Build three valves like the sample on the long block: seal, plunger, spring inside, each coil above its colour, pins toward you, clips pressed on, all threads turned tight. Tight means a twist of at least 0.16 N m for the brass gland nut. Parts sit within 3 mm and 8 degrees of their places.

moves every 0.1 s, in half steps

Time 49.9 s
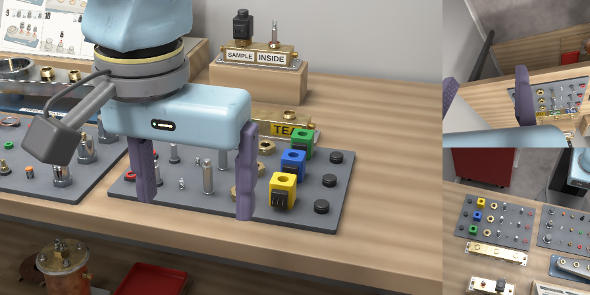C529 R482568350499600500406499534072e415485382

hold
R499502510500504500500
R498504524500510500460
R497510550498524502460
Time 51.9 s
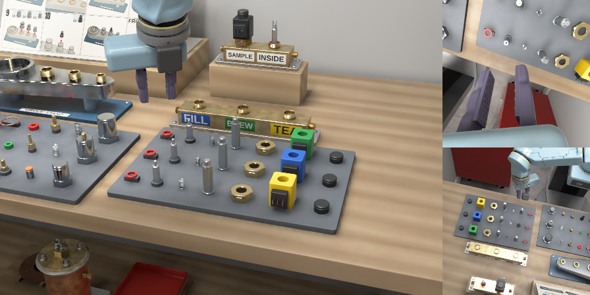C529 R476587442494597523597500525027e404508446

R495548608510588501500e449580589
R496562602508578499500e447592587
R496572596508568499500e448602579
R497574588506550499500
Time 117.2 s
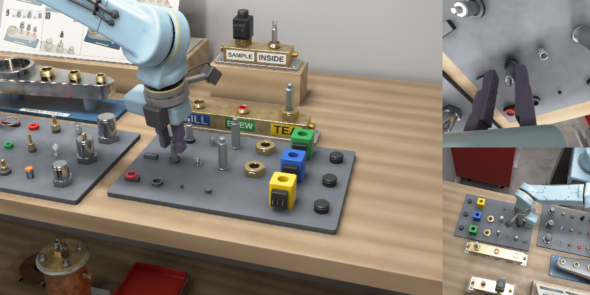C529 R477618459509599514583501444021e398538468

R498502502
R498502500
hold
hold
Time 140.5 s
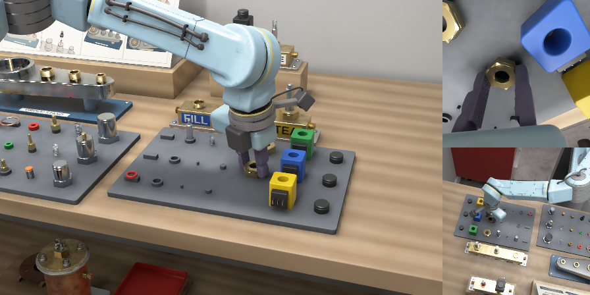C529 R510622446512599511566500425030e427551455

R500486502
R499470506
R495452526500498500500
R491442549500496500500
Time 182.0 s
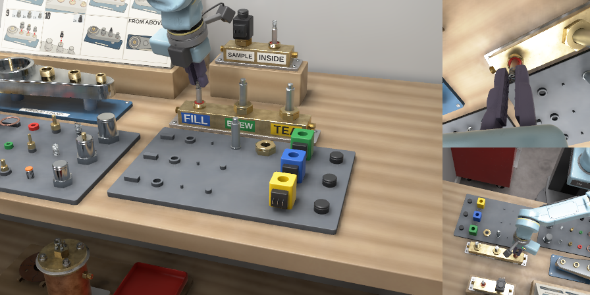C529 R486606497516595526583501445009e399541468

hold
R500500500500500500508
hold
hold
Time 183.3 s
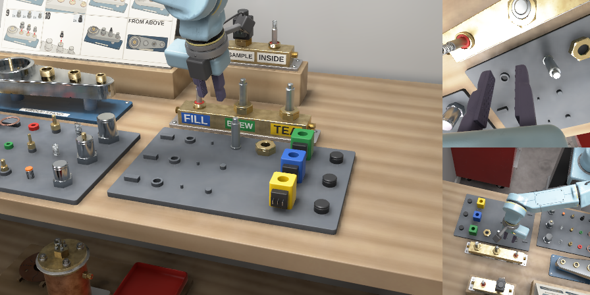C529 R495605478513596523586500449026e408537463

R557508433494492503500e565512468
R545506448496494504500
R527504469
R513502487
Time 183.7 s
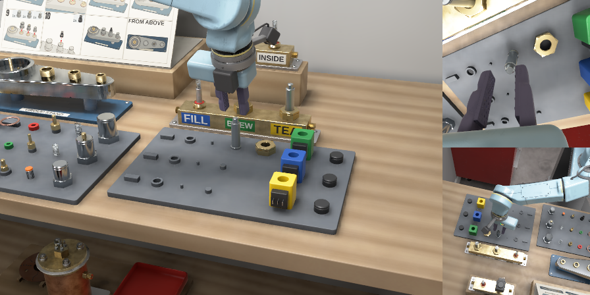C529 R503607469511597522588501452026e418539457

R504500496
hold
hold
hold
R500514500
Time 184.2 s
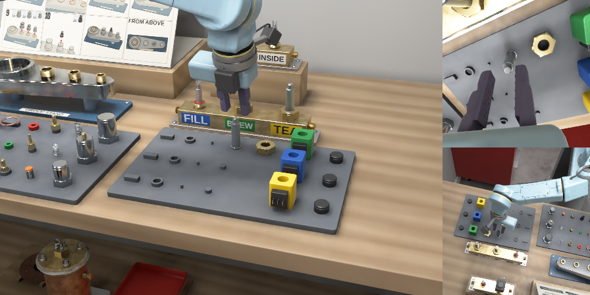C529 R504607469511597522588501452026e419539457

R498526500
R498532500
R498530502
R498526502
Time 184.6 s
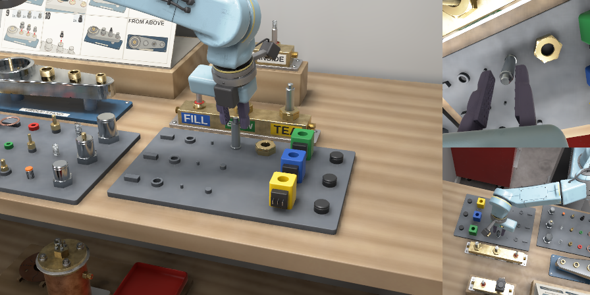C529 R503614469511597521588501452026e419542458

R498518502
R498510502
R498506502
R498502502
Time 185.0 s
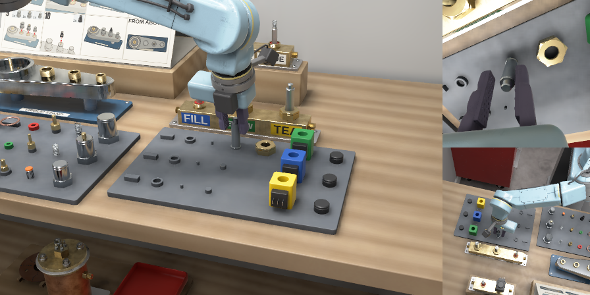C529 R503616469511597521588501452026e419543458

hold
R498500500500500500484
hold
R500500500
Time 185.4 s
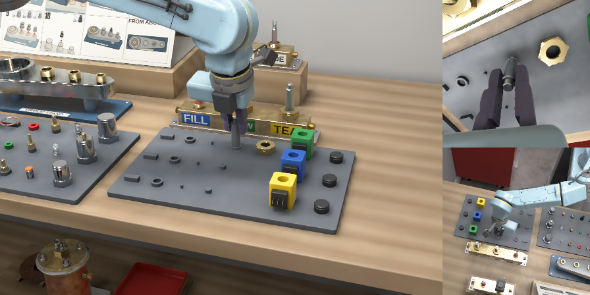C529 R503616469511597521588501452015e419543458

hold
R500500500500500500494
R500500500500500500494
hold
hold
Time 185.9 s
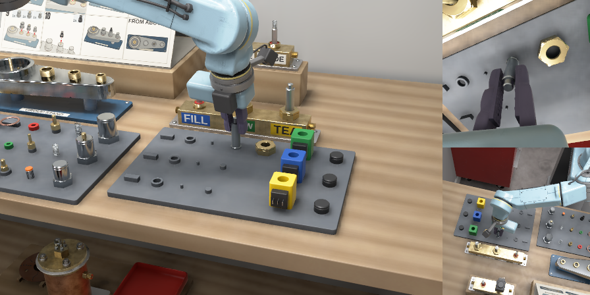C529 R503616469511597522588501452014e419543458

R500486500
R498470504
R484450520500498500500
R470438541
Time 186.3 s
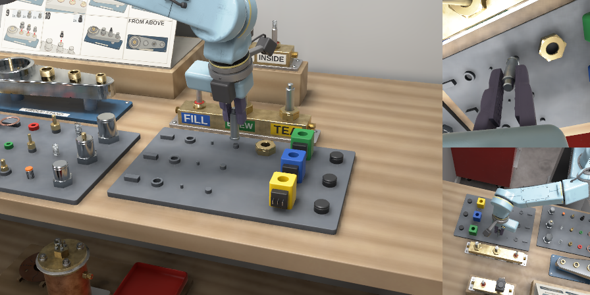C529 R502611470511597521588501452014e417539458

R454438562498496500500
R446446573500494500500e445480523
R444452577500494500500
R447456569500496500500
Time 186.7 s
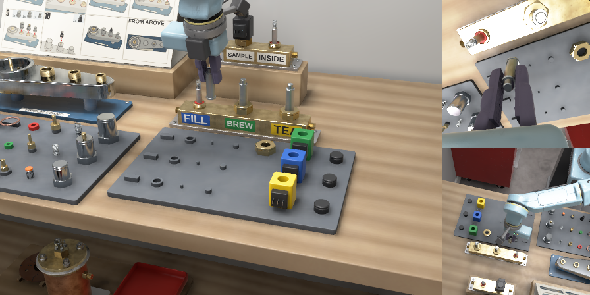C529 R491597486510597522590501456014e406534463

R461468550
R477480532
R490492515
hold
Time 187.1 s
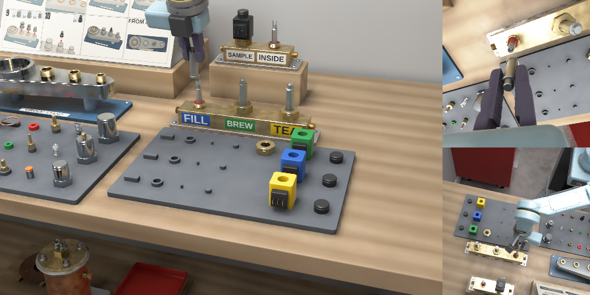C529 R485592494510597522590501456014e401532464

R500500500
hold
R500500502
R503504506
R507508513
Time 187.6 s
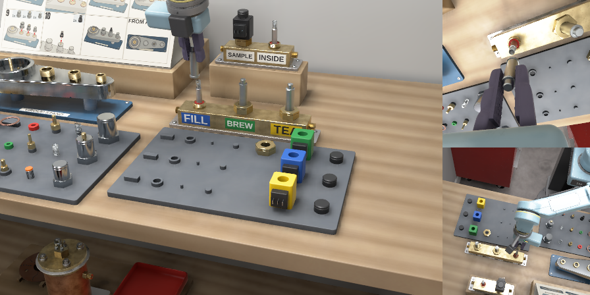C529 R485593495510597522590501456014e401533464

R507510513
R505510511
R503506506
R502506504
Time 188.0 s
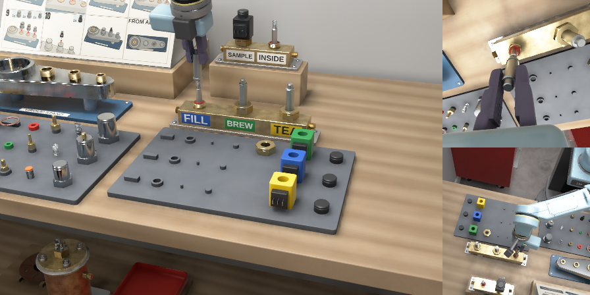C529 R486595497510597522590501456014e403535465

R500508502
R500512502
R500514500
R500518498
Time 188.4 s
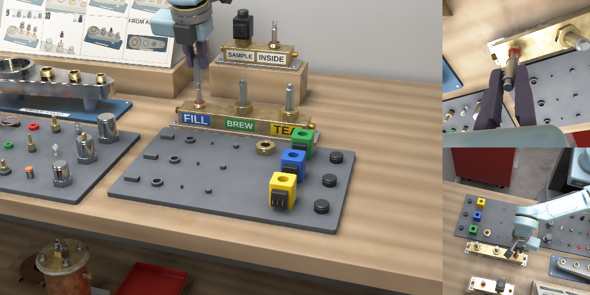C529 R486597497510597522590501456014e403537465

R500518500
R500518500
R500522500
R500524500
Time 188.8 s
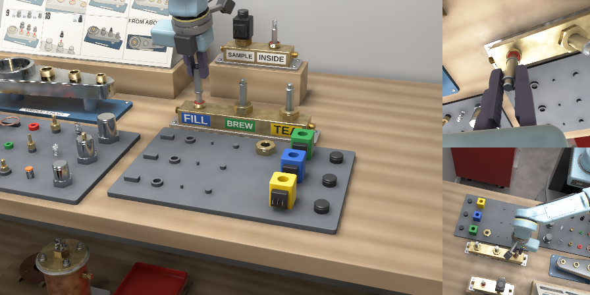C529 R486602497510597522590501456014e403539466

R500522500
R500518500
R500514500
R500512500
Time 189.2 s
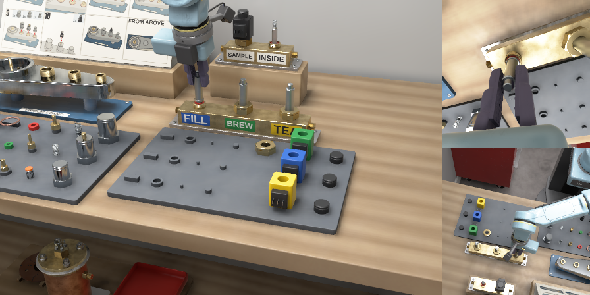C529 R486606497510597522590501456014e404541466

R500510500
R500510500
hold
R500508500
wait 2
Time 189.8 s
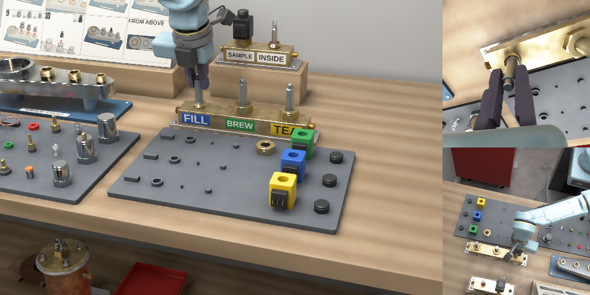C529 R486607497510597522590501456014e404541467

R500504500
R500502500500500500510
R500502500500500500509
hold
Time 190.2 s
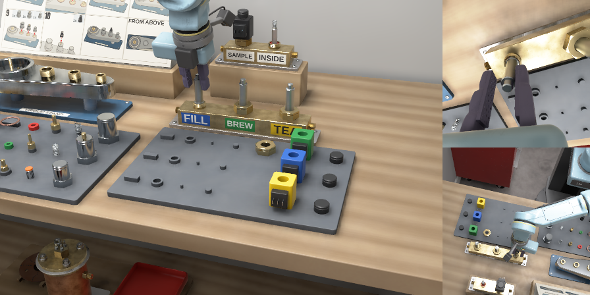C529 R486607497510597522590501456023e404541467

hold
R500498498
R497494488
R499492474500500500519
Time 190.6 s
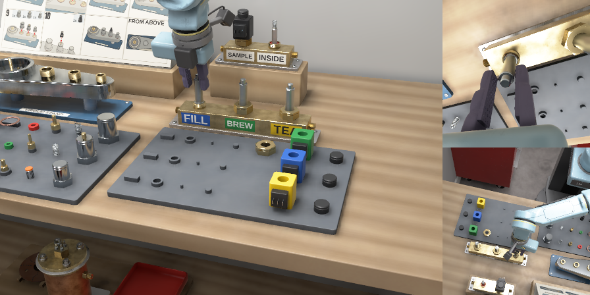C529 R486606495510597522590501456023e403540466

R512498457500504500500e505492494
R532508439500512500500e519502492
R553518431500520500500e537514488
R567524430500526500500
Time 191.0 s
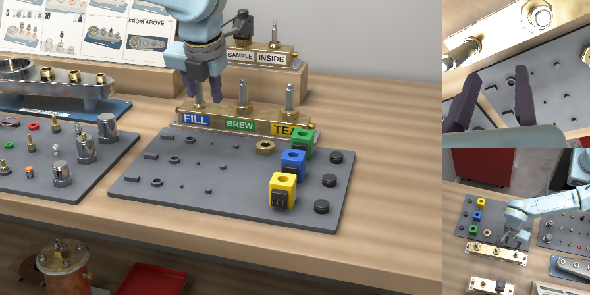C529 R494609482512597521585501447042e407540464

R575530431500530500500
R577528431500532500500
R573528435500530500500
R568526441500524500500
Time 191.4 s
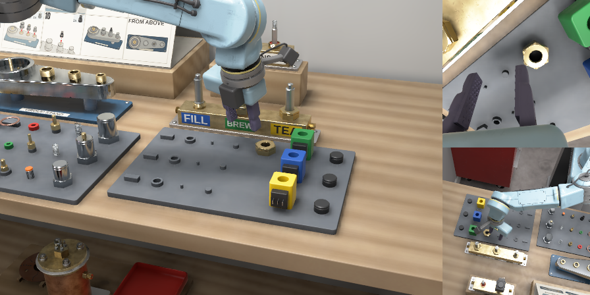C529 R510615468516597517571501429042e420547459

R551520453500516500500
R533512467500508500500
R513504487
R504502496
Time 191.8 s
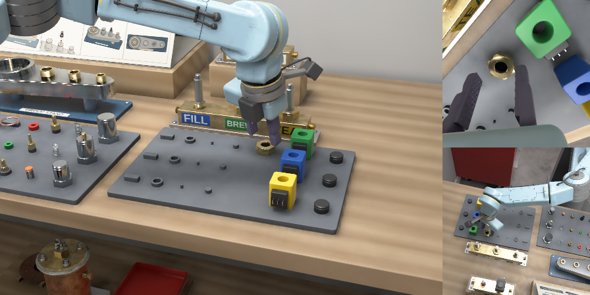C529 R516617462517597517567501425042e428551454

hold
hold
R500510500
R500520502e499522506
R500524504e497522506
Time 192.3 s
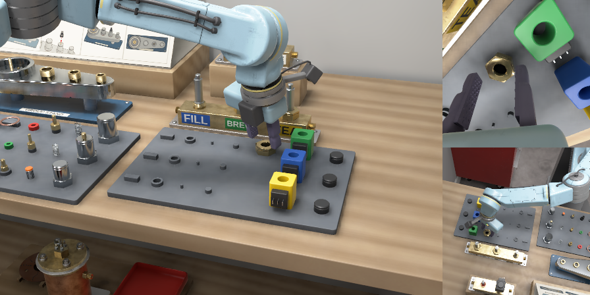C529 R516619462517597517567501426042e428553455

R498518504
R498510502
R498506502
hold
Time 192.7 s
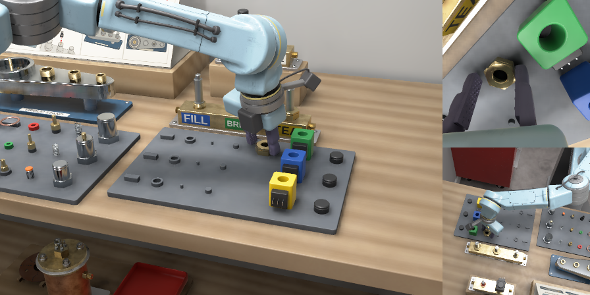C529 R516622462517597517567501426042e428555455

R498500502
R498500502500500500481
hold
hold
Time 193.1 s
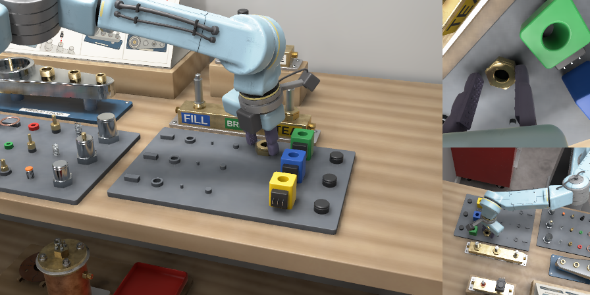C529 R516622463517597517567501426040e427555456

hold
hold
hold
hold
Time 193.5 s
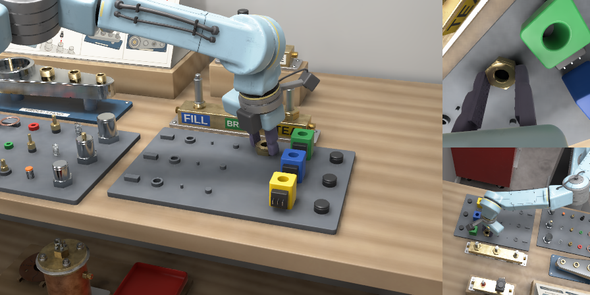C529 R516622463517597517567501426031e427555456

R500500500500500500490
hold
hold
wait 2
R498488504
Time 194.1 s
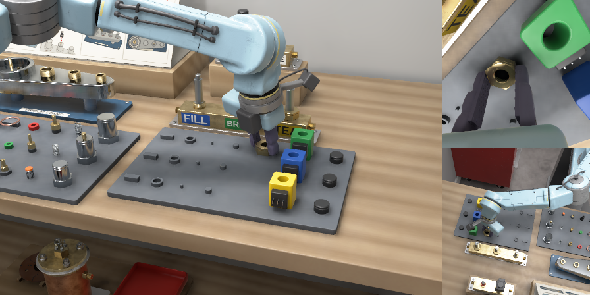C529 R516622463517597517567501426030e427555456

R491472509
R471456525500498500500
R452444541500494500500
R436438552500492500500
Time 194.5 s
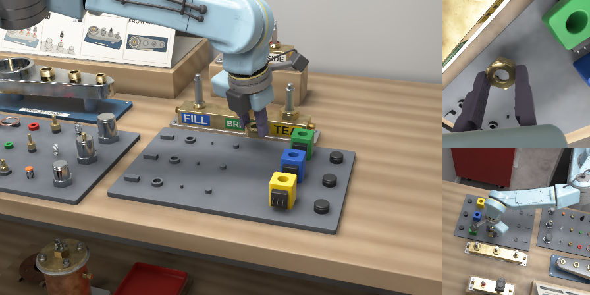C529 R510614468517597517568501427030e421548459

R432438555498490500500
R430438559500488500500
R430440561500488500500e434462521
R432450557500490500500
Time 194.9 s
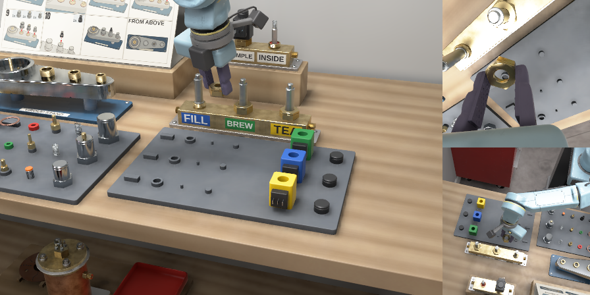C529 R495600481516597518574501433030e406538464

R436466556500492500500
R452486541
R469504525500498500500
R487508513
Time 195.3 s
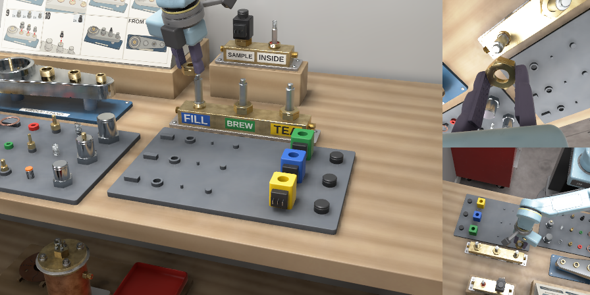C529 R484596490515597519577500436030e397535467

R496502504
hold
hold
R507504507500500502500
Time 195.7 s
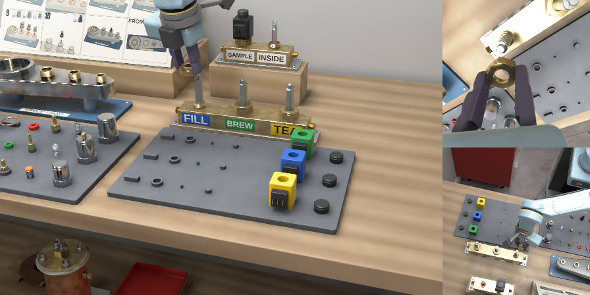C529 R484597490515597519577500436030e396535467

R513506513
R515510516
R511510515
R509512513
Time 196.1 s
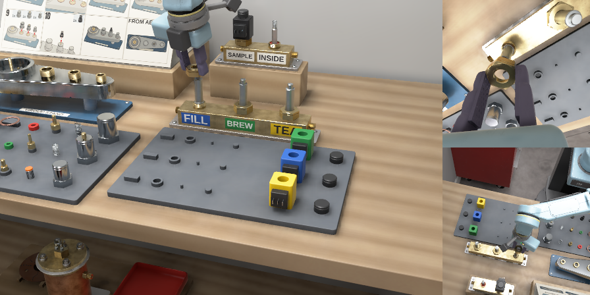C529 R487599494514597519577501436030e400539467

R507516507
R504520502
R500520500
R500518500
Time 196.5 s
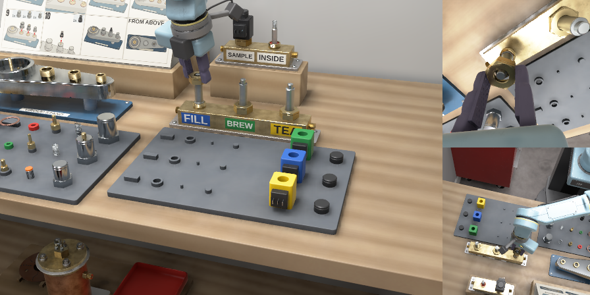C529 R487603494514597519577501436030e401541468

R500518500
R500526500
R500532500
R500532500
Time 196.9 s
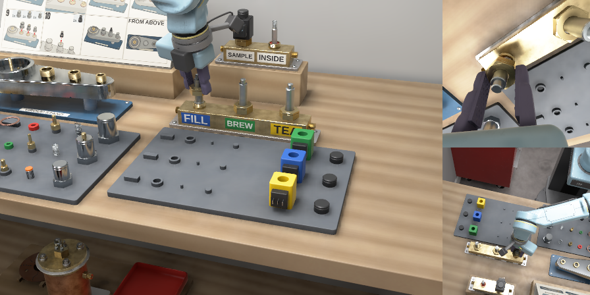C529 R487609494514597519577501436030e401544468

R500528500e501520506
R500522500e499518506
R500516500
R500508500
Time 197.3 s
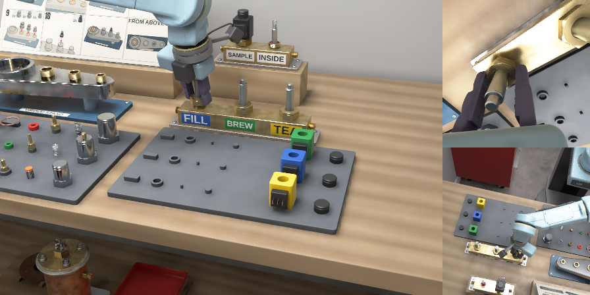C529 R487613494514597519577501436030e402548469

R500504500
hold
hold
R498504498500520500500
R496504496500540500500
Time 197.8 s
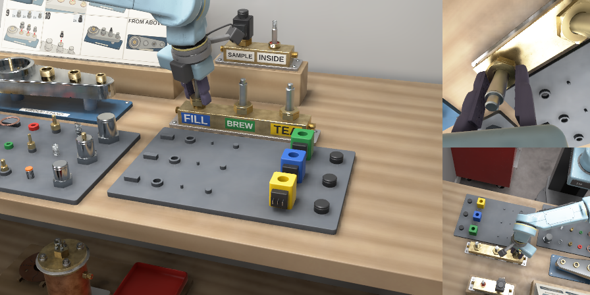C529 R487613494516597517570501429030e401548470

R496502496502536500500
R498502498500524500500
R498504498500526500500
R496504498502530500510
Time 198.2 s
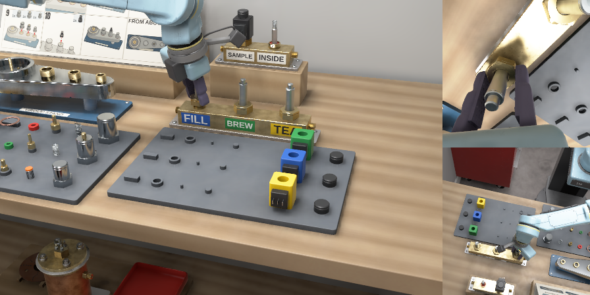C529 R486613494520597514553501415030e398551472

R498504498500520500507
R500502500500508500500
hold
R502498500500498500500
